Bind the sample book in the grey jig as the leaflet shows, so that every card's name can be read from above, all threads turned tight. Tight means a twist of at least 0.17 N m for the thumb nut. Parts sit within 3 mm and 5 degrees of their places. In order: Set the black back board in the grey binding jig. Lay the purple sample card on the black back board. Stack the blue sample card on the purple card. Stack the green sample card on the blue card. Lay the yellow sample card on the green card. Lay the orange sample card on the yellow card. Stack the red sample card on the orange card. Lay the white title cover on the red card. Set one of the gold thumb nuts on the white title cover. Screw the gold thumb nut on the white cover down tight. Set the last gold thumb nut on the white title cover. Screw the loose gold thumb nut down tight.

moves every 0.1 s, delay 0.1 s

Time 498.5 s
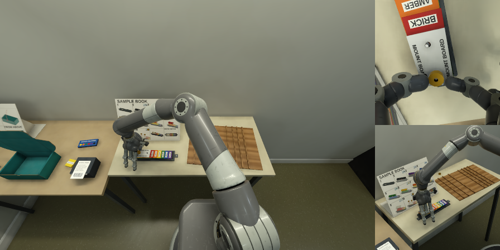C550 R422711371501600502480502402023t500475658i530608670m500521660r470605672e503592344

R501500499500447500500i500511491r500514490
R501500500500447500500r500508493e515517510
R501500501500448500500i500505496
R500500501500448500500r500503498e514521509
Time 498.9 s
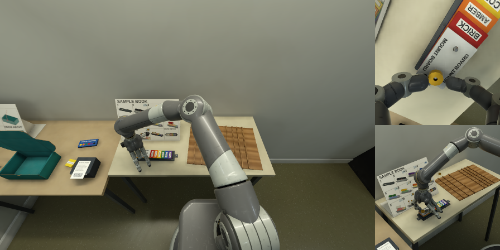C550 R422712371499600502557502418024t500475658i530617663m500522660r470622659e509599349

R500500500500448500500i500505496
R501501501500449500500i500505496
R501500501500450500500
R500500500500450500500e509520504
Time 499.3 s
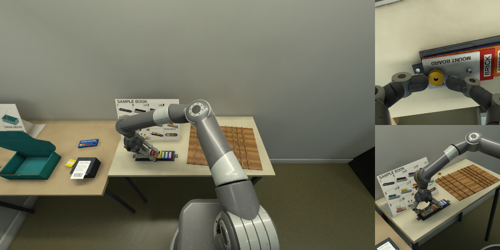C550 R423712371498600501599502484024t500475658i530623659m500522660r470625657e514608352

R499500500500450500500
R500500501500450500500
R500500501500450500500e505520503
R500501500499450500500
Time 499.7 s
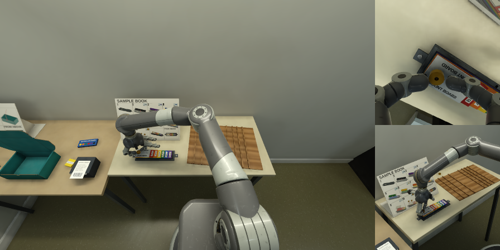C550 R422711371499600500582501557024t500475658i530625657m500522660r470624657e517615354

R499501501500450500500
R499501500500450500500e502518500
R499499500500451500500
R500500500500451500500e502518499
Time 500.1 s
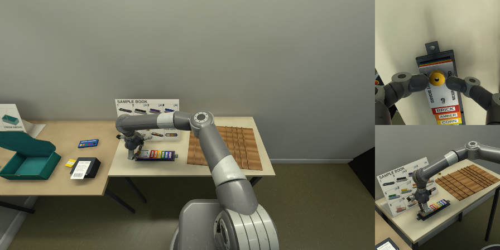C550 R422711372500600498519502598024t500475658i530625657m500522660r470624657e518623354

R499499500500450500500
R500501499500459500500
R500500499500480500500
hold
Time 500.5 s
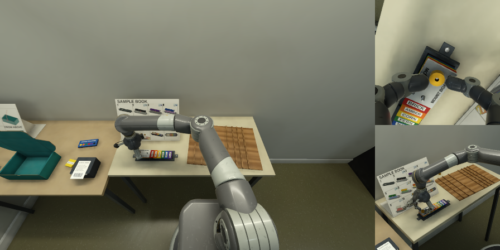C550 R422712371501600498455502589024t500475658i530625657m500522660r470624657e517630353

hold
R500500500
Rt500505500m500495500
hold
R500500500t500505500m500495500
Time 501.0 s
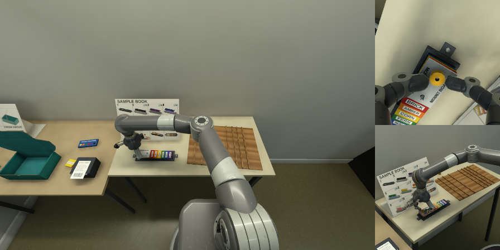C550 R422712371501600498455502589022t500476658i530625657m500521660r470624657e517630353

Rt500504500m500495500
Rt500499499m500499499
Rt500501498i500497502m500496498r500498502
Rt500503497i500493506m500493496r500493506
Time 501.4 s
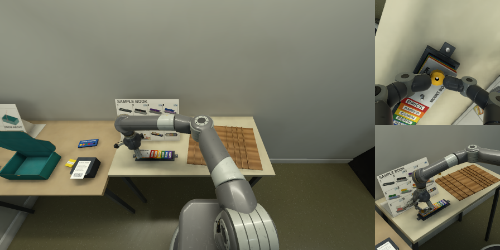C550 R422712372501600498455502589016t500479658i530625657m500518660r470624657e517630353

Ri500493506m500492496r500493506
R500500500500509500500t500505498i500492506r500492506e501500500
R501500500500530500500i500492506r500492506
R501501500500546500500i500492506r500492506e503489501
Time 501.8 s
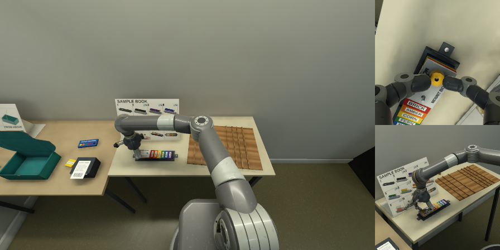C550 R422711371501600498466502594016t500479658i530615664m500517660r470616664e517630353

R501501500500550500500i500492505r500492505
R501501500500550500500i500492505r500492505
R501501499500551500500i500492505r500492505e500483501
R501501499500551500500i500492505r500492505
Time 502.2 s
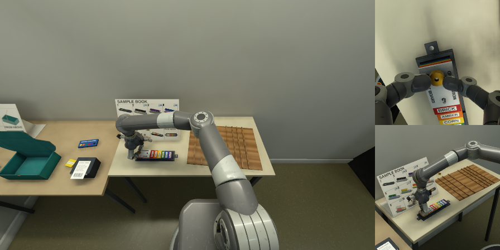C550 R422712372499600498541502591016t500479658i530606671m500518660r470606671e517623354

R501501499500550500500e499485500
R501501499500550500500
R501501499500551500500
R500501499500551500500e495483497
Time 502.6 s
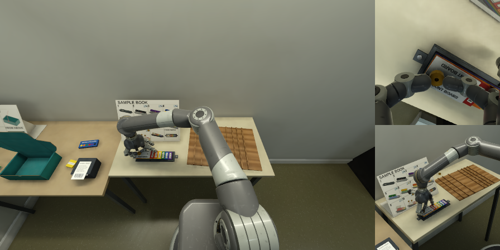C550 R422714371498600499593502536016t500479658i530599675m500517660r470600675e517618354

R500501499500550500500
R500500499500550500500
R500501499500551500500i500500499e491482495
R500500499500551500500
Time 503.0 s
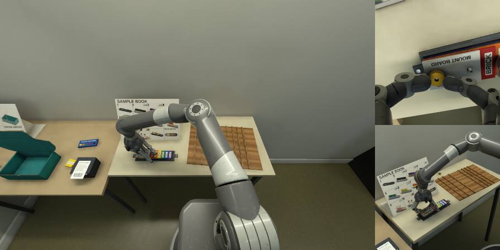C550 R422712371498600501592502461016t500479658i530599675m500518659r470599675e514607352

R500500500500551500500i500499500
R499501500500541500500i500495502
R500500500500521500500
R500500500
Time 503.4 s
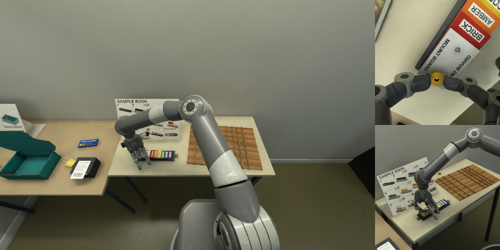C550 R422712371499600502549503413017t500478658i530597675m500518660r470599675e510599349

hold
hold
hold
R500501500500502500500t500509495i500503499m500486494r500502498
R500501500500510500500t500514492i500504498m500479489e499501500
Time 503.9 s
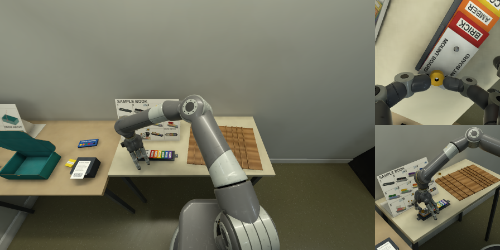C550 R422712371499600502547503412017t500478658i530595676m500518660r470599675e509599349

R500502500500520500500t500515491i500501499m500477487r500500499
R500503500500535500500t500516491i500499501m500476487r500496502
R500503500500548500500i500498501r500495502
R499502500500553500500i500498501r500496502
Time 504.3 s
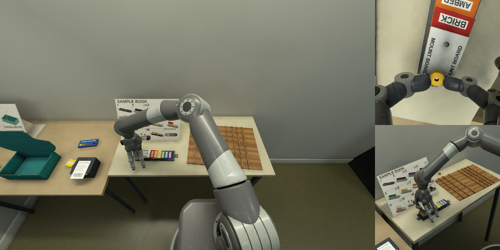C550 R422712371499600503509503400017t500478658i530597675m500518660r470598675e507596348

R499502500499555500500
R499503500499556500500e485491490
R500503500500555500500
R501503500500551500500
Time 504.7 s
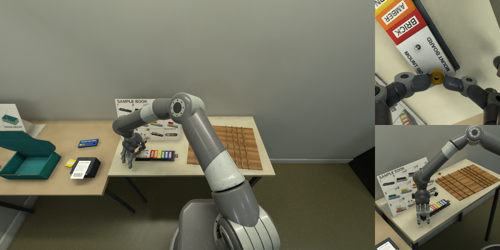C550 R421712371501600502434502425016t500478658i530595676m500518660r470595676e500590343

R500502500500544500500
R500502500499527500500
hold
R501503500500503500500
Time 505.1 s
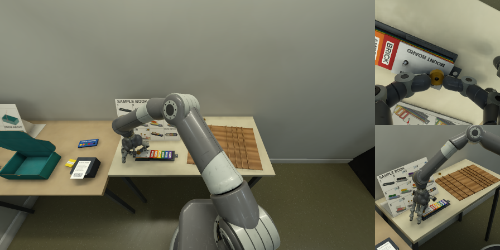C550 R421712371502600501406502467016t500478659i530595676m500518660r470595676e495587339

hold
hold
R500500500500500500500
hold
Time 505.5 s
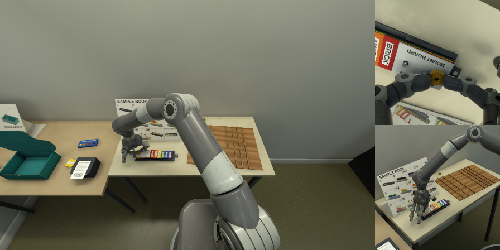C550 R421712371502600501405502467016t500479659i530595676m500518660r470595676e495586339

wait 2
Rt500514491i500499500m500479487r500499500
Rt500507496m500490495
Rt500499500i500501500m500500501r500501500
Rt500498500i500501500m500502500r500501500
Rt500497500m500503500
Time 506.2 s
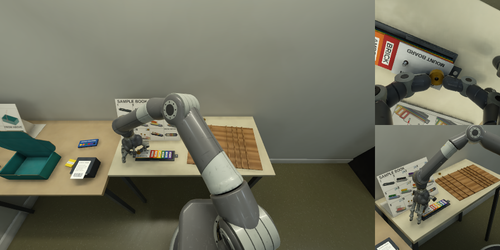C550 R421712371501600501406502467016t500478659i530595676m500517661r470595676e495586339

Rt500495500m500505500
Ri500511494m500506500r500511494
Ri500519489r500517491
Rt500499499i500520488r500517490
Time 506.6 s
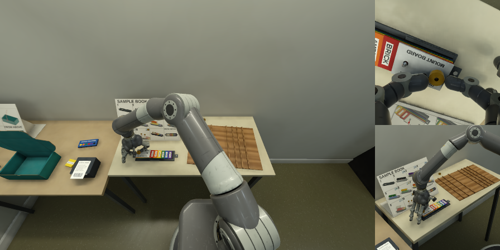C550 R422712371502600501405502468025t500474659i530598675m500522661r470598675e495586339

Ri500517488r500516489
Ri500511492m500500499r500512490
R500494500500501500500i500507494r500509492
R501486500
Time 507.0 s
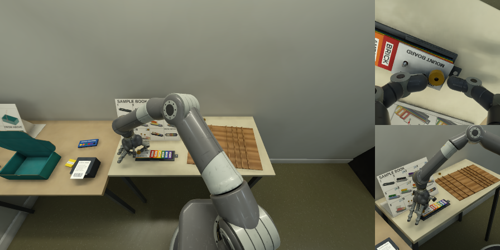C550 R422712371502600501405502468028t500473658i530621660m500524660r470619662e495586339

R511482504i500502498r500503497
R525483510r500502499
R539488517
R548495519
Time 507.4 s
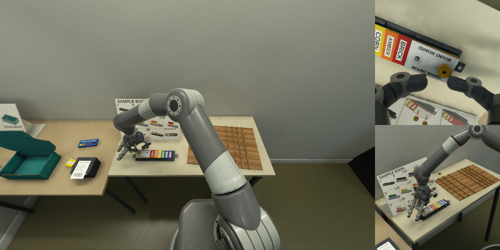C550 R427705373501600502405502469028t500473658i530624657m500524660r470625657e500580339

R551499519
R552500517501500500500
R553500515
R554500514501500500500
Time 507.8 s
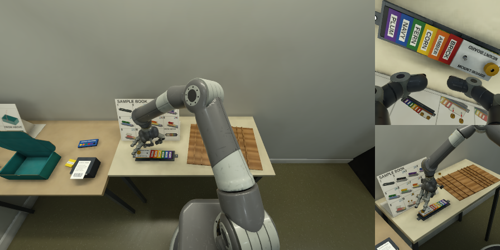C550 R448704381501600502405502468028t500473658i530624657m500524660r470625657e515574341

R553500514502500500500e535489500
R553500513502500500500e535489499
R553500511502500500500e533489497
R554500511503500500500e532489495
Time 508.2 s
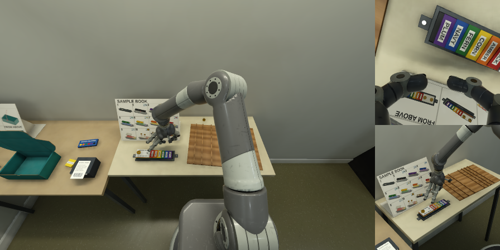C550 R472704387500600505405502468028t500473658i530624657m500524660r470625657e531568341

R554500512503500500500
R554500513503500500500
R553500515503501501500
R552500517503503501500
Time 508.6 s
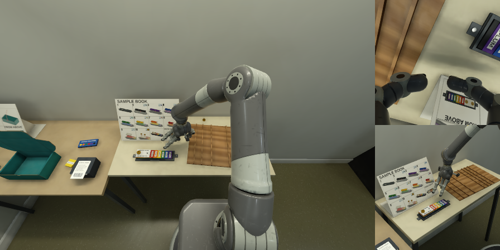C550 R496704393500600510405503468028t500473658i530624657m500524660r470625657e545564338

R550500522504505500500
R547500527504506500500
R541500533504506501500
R537500539504507500500e521514505
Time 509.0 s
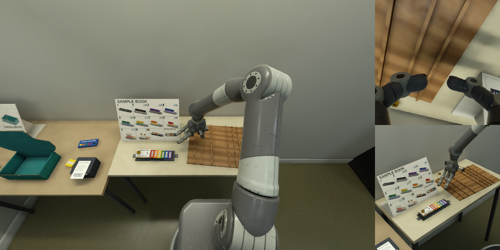C550 R518704402500599515403503475028t500473658i530624657m500524660r470625657e556563336

R530503544503507500500e515521511
R522507548503507500500e507527515
R516511551503506500500e501533519
R510513552502505500500
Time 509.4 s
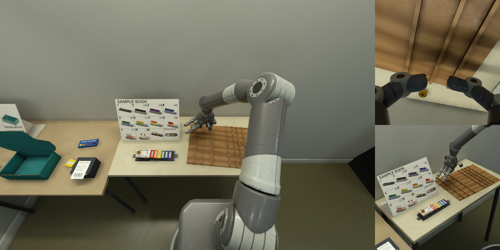C550 R531705421501598519401504485028t500473658i530624657m500524660r470625657e563573341

R506512550502504500500
R501510546
R499506537501502499500e494538514
R498503528501502499500e495530509
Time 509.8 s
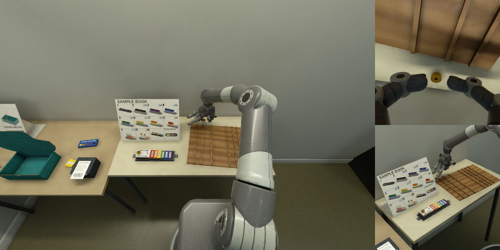C550 R535711443501598520400503491028t500473658i530624657m500524660r470625657e561591349

R499501516502502500500e496515505
R498500506
hold
hold
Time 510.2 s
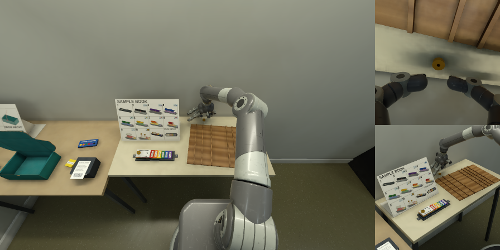C550 R535711451502598521400504493028t500473658i530624657m500524660r470625657e560599352

R499508501
R499516501
R499520500
R499517500
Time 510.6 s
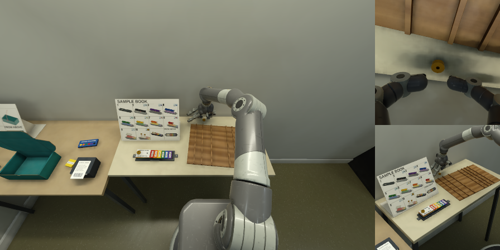C550 R535715451502598521400504493028t500473658i530624657m500524660r470625657e559602353

R499513499
R500508500
R501504500
hold
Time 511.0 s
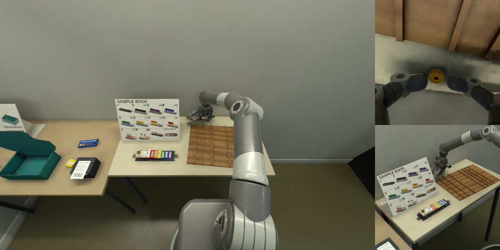C550 R534721451502598521400504493028t500473658i530624657m500524660r470625657e559606354

R500500500
hold
Rt500504500m500496500
Rt500505500m500495500
hold
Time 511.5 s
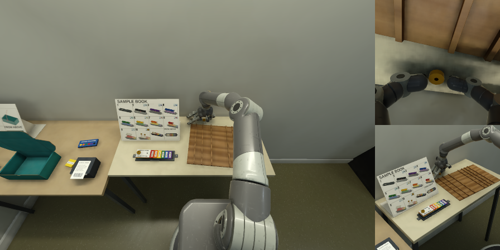C550 R534721451502598521400504493026t500474658i530624657m500523660r470625657e559606354

Rt500504500m500495500
Rm500495500
Rt500499500m500499500
Rt500500499i500499501m500498499r500499501
Rt500502498i500493506m500496497r500495504
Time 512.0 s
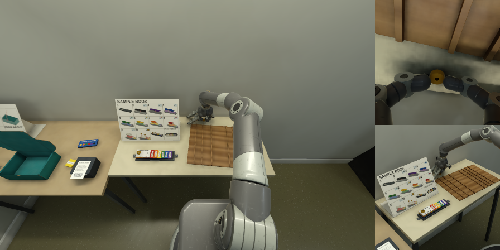C550 R534721451502598522400504493017t500478658i530624657m500518661r470625657e559606354

Rr500492507
Rt500503499i500492506m500495498r500492506
R501498500i500492506r500492506
R501496500i500492506r500493505
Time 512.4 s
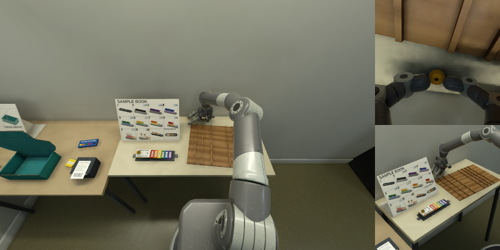C550 R534721451502598521400504493017t500477658i530619661m500518660r470618663e559606354

R500493500i500492506r500492505
R500486500i500492505r500492505
R500478500i500492505r500493504
R499468498500499500500i500492505r500494503
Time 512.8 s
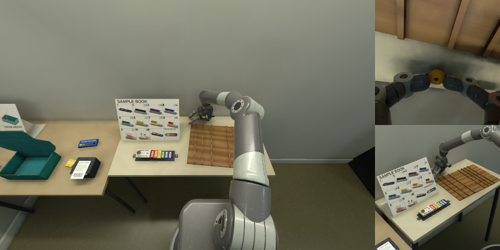C550 R535718451502598521400504493017t500477658i530611667m500518660r470608670e559603353

R497463493499495500500i500492505r500495503
R493469478499484500500
R487482461500473500500
R481492453500465500500
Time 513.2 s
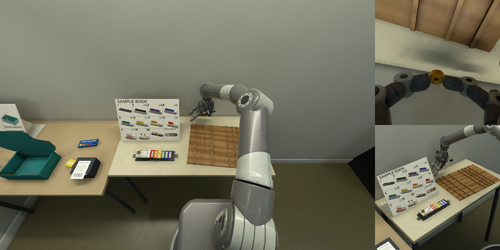C550 R533704446500598521402504482017t500477658i530602673m500518660r470602673e563591349

R477497453499460500500
R473499455499456500500e530499488
R470499456499454500500e529507490
R467499458499452501500
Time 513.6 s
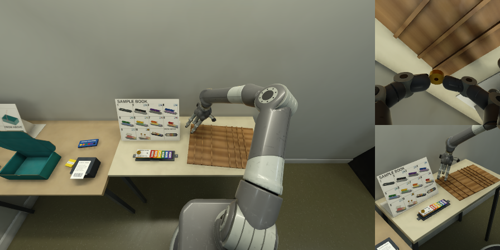C550 R523702426489598518428505430017t500477658i530601673m500518660r470601674e576583342

R464499460499450501500
R462499463499449500500
R461500464499448500500
R458499466499447501500e495529513
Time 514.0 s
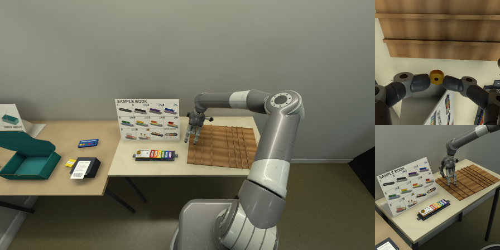C550 R507701408480598506495505400017t500477658i530601673m500518660r470601674e583589341

R456499467499447501500e486529516
R456499469499447500500e476527518
R454499471499446500500
R453499472499446500500
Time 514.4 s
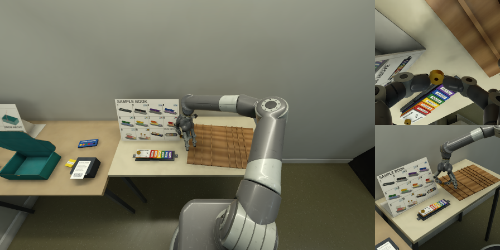C550 R489700393482598489570505429017t500477658i530601673m500518660r470601674e577600347

R451498473500447500500e453518517
R450498475500448500500e448520515
R450499477500447500500e445517511
R449499479500448500500e441515507
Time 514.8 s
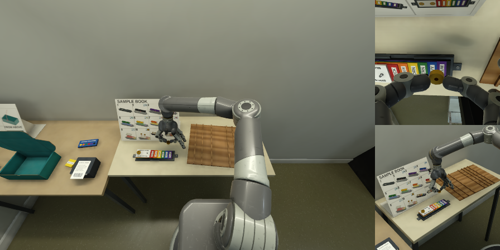C550 R468700382497598479600504503017t500477658i530601673m500518660r470601674e557609354

R449499481500450500500e439515503
R452499484500455500500e443515499
R457499488501461500500
R467500493501471500500
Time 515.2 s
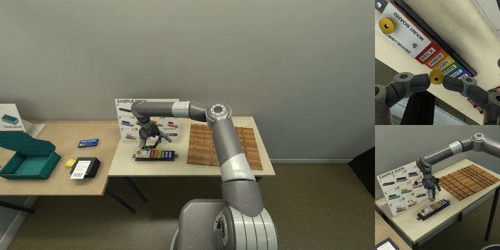C550 R446699373512598482570505571017t500477658i530601673m500518660r470601674e531616356

R476499496501481500500
R488499498500491501500
R497500499
hold
